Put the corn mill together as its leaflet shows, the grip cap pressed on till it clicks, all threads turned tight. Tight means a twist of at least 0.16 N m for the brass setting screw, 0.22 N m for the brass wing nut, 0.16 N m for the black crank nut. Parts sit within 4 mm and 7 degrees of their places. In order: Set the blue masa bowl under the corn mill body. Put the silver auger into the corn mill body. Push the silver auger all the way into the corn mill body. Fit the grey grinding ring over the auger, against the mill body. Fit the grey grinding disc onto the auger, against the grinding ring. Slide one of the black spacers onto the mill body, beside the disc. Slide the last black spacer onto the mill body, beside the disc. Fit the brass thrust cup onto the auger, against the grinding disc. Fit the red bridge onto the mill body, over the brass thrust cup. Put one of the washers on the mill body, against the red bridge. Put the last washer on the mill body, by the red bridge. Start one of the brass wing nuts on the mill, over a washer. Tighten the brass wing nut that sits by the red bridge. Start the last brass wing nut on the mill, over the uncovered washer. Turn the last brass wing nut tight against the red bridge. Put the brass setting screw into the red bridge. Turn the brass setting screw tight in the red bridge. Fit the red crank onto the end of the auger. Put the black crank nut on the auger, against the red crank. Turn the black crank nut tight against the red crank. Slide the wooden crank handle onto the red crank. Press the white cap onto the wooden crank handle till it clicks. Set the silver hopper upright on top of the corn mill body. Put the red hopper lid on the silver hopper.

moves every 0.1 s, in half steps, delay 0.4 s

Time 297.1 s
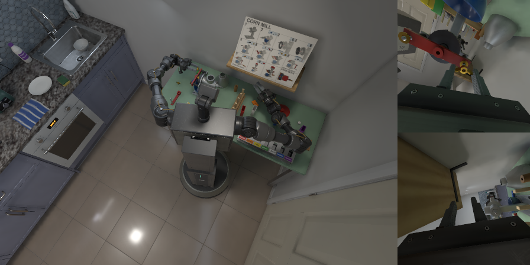C568 R585816465446475580476596514034e643819349 L480833516588499452547526584039e403805476

hold
hold
hold
hold
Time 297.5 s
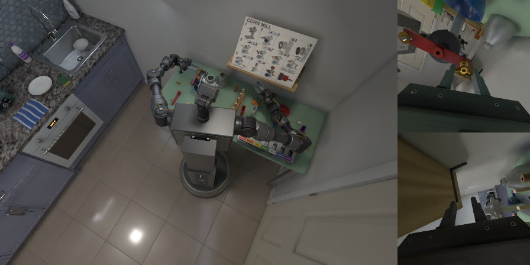C568 R585816465446475580476596514034e643819350 L480833516588499452547526585039e403805476

hold
hold
hold
hold
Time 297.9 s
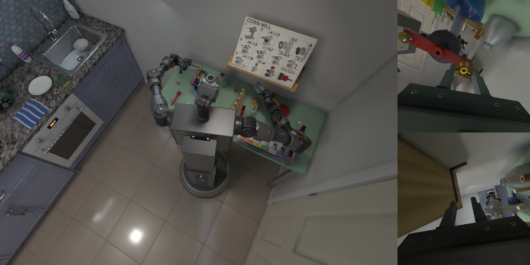C568 R585816465446475580476596514034e643819350 L480833516588499452547526585039e403805476

hold
hold
hold
hold
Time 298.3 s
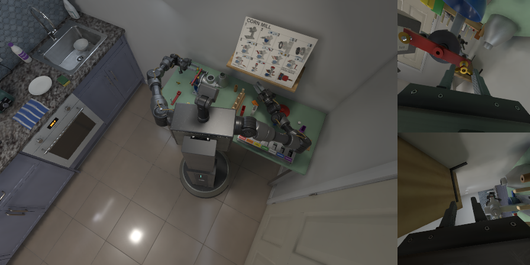C568 R585816465446475580476596514034e643819349 L480833516588499452547526585039e403805476

hold
hold
hold
hold
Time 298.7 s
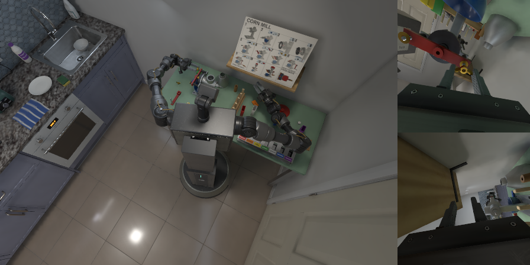C568 R585816465446475580476596514034e643819349 L480833516588499452547526585039e403805476

hold
L503500499
L499500502
hold
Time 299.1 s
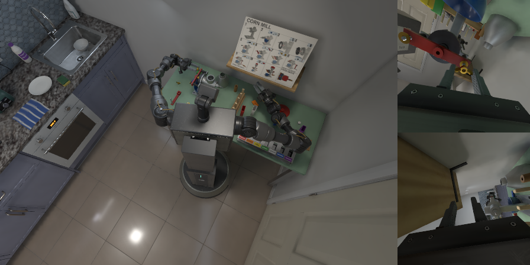C568 R585816465446475580476596514034e643819349 L480833516588499452547526585039e403805476

hold
L498500499
hold
hold
